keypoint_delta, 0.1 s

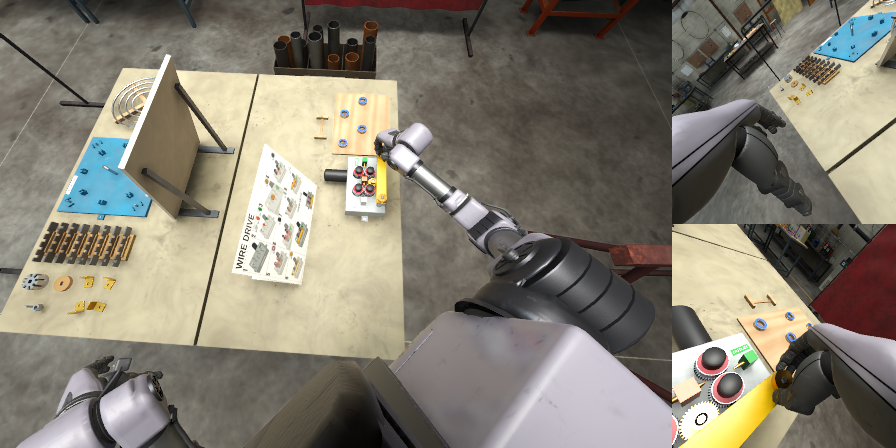R 171 723 517, -1 100 0, -37 0 93, 23, tips 10 25 124, 22 63 125, 5 65 125, -12 43 56, -28 40 51. L -441 554 -147, 0 100 0, 99 0 -17, 96, tips 15 12 123, 26 -105 124, 5 -106 125, -16 -106 122, -40 -102 103. Base. Camera 842, 0 95 31, 100 0 0

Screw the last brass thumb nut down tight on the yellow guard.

R502499501502500495499501504t499501500i500501500m500501500r500500500l500500500 L500501500501499501501500501 B500500500
